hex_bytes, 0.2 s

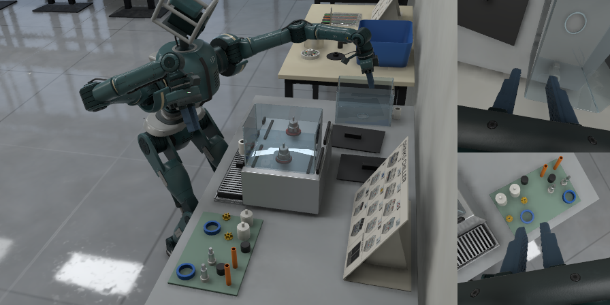R -163 783 1350, 24 86 -45, -57 -25 -79, 18. L 533 950 1915, 26 96 -6, 22 0 98, 34. Base. Camera 1158, -4 55 84, 100 7 0

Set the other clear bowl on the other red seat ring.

800800800800800800D6581F803872800800800B0E800800800
